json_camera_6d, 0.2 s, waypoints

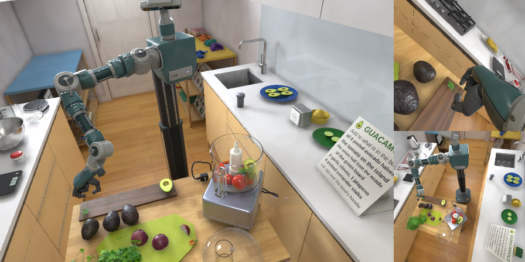R -451 272 1065, 8 82 56, -92 28 -28, 13, tips 18 27 107, 18 66 108, 6 43 74, -10 41 66, -22 39 59. Base. Camera 886, -7 -82 -56
{"arm": {"position": [-0.451, 0.272, 1.065], "rotation": [0.385, 0.494, -0.780, -0.920, 0.276, -0.279], "gripper": 0.013, "thumb": [0.018, 0.027, 0.107], "index": [0.018, 0.066, 0.108], "middle": [0.006, 0.043, 0.074], "ring": [-0.010, 0.041, 0.066], "little": [-0.022, 0.039, 0.059]}, "base": [0.000, 0.000, 0.000]}

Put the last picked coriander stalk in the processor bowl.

{"arm": {"position": [-0.482, 0.281, 1.083], "rotation": [0.229, 0.535, -0.813, -0.971, 0.188, -0.150], "gripper": 0.013, "thumb": [0.017, 0.026, 0.106], "index": [0.017, 0.066, 0.108], "middle": [0.006, 0.043, 0.074], "ring": [-0.010, 0.041, 0.066], "little": [-0.021, 0.039, 0.059]}, "base": [0.000, 0.000, 0.000]}
